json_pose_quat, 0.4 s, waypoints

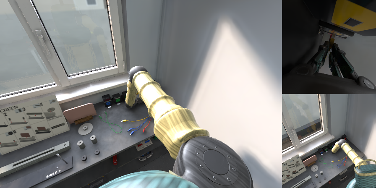R 716 -755 43, -11 -99 -2, 2 -3 100, 11. Camera 111 -61 844, 54 -53 -66, -70 -72 0
{"arm": {"position": [0.716, -0.755, 0.043], "rotation": [0.697, 0.715, -0.031, -0.049], "gripper": 0.011}}

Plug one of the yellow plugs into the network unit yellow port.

{"arm": {"position": [0.722, -0.756, 0.043], "rotation": [0.697, 0.715, -0.031, -0.048], "gripper": 0.000}}
